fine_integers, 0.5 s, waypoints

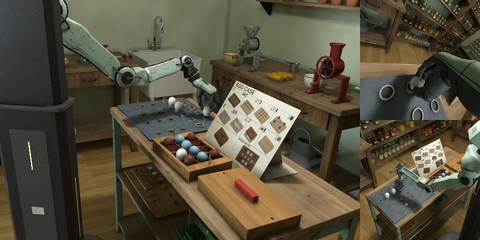R 483 -615 74, 0 0 -100, -15 -99 0, 30, tips 20 33 148, 31 82 150, 8 82 149, -14 49 75. Base. Camera -1223 -587 674, 93 6 -37, 8 -100 4
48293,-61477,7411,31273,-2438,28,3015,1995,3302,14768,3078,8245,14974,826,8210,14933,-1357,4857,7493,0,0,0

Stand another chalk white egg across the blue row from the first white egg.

41905,-60910,13525,31293,-2510,-10,1541,2099,4456,14486,2960,7456,14775,815,7531,14737,-1358,4981,6962,19,6,-3
